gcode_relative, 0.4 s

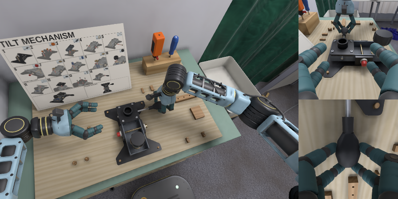R 520 -47 49, 4 2 -100, 100 1 4, 30, tips 19 -23 130, 19 23 131, -19 12 128, -19 -13 128. L 500 237 140, 0 -96 -28, -100 0 0, 70, tips 19 43 131, 19 -43 131, -19 -43 131, -19 42 131. Base. Camera 253 182 692, 42 -25 -87, -33 -94 11

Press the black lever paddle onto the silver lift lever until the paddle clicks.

T1 G91 G1 X0.0 Y0.0 Z0.0 A0.0 B0.0 C0.0 S35.0
T1 M100 (thumb) 0.8 -21.0 5.6
T1 M100 (index) 0.0 32.7 12.1
T1 M100 (middle) 0.0 18.6 7.5
T1 M100 (ring) 0.0 -19.2 7.5
T2 G91 G1 X0.0 Y0.0 Z0.0 A0.0 B0.0 C0.0 S70.4
